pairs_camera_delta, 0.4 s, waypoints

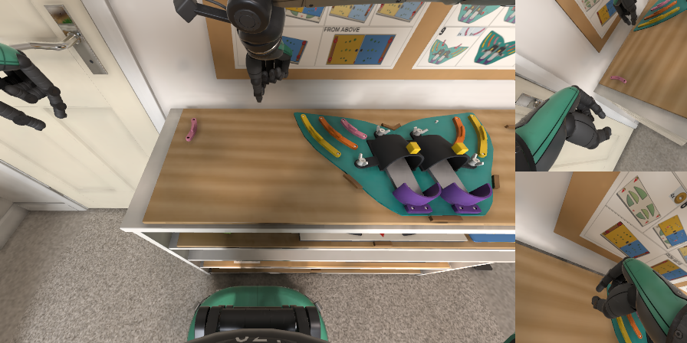R 7 -180 430, 0 57 82, 26 -79 55, 2, tips 15 34 124, 16 58 125, 7 43 74, -10 41 66, -21 39 59. L -344 -91 308, -1 57 82, -52 70 -49, 8, tips 15 -30 124, 16 -63 126, 7 -44 74, -10 -40 66, -21 -39 60. Base. Head 0 43. Camera 387, 0 -57 -82

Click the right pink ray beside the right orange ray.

R: position x=-41 y=+2 z=+8 rotation rx=+0.3 ry=-12.9 rz=-18.1 grip=-1 thumb thumb_x=+1 thumb_y=+10 thumb_z=-3 index index_x=+2 index_y=-10 index_z=-4 middle middle_x=+0 middle_y=+0 middle_z=-3 ring ring_x=+0 ring_y=+0 ring_z=-3 little little_x=+1 little_y=+0 little_z=-3 | L: position x=+0 y=+0 z=+0 grip=-1 thumb thumb_x=+0 thumb_y=+0 thumb_z=+0 index index_x=+0 index_y=+0 index_z=+0 middle middle_x=+0 middle_y=+0 middle_z=-1 ring ring_x=+0 ring_y=+0 ring_z=+0 little little_x=+0 little_y=+0 little_z=-1 | base forward=+0 left=+0 turn_left=+0.0 | head pan=+0.0 tilt=-0.1
